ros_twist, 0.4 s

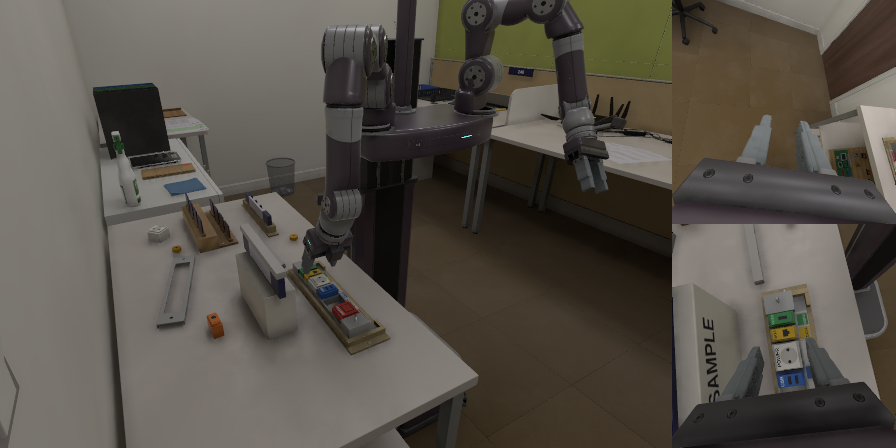R 222 -424 93, -49 -2 -87, -1 100 -2, 58. L 435 230 229, 64 -31 -71, -20 -95 24, 35. Base. Camera 970 -769 606, -79 41 -45, 47 88 -2

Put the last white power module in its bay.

right_twist: {linear: {x: 0.000, y: 0.002, z: 0.056}, angular: {x: 0.00, y: 0.00, z: 0.00}}
right_gripper: {position: 0.058}
left_twist: {linear: {x: 0.000, y: 0.000, z: 0.000}, angular: {x: 0.00, y: 0.00, z: 0.00}}
left_gripper: {position: 0.035}
cmd_vel: {linear: {x: 0.000, y: 0.000}, angular: {z: 0.000}}
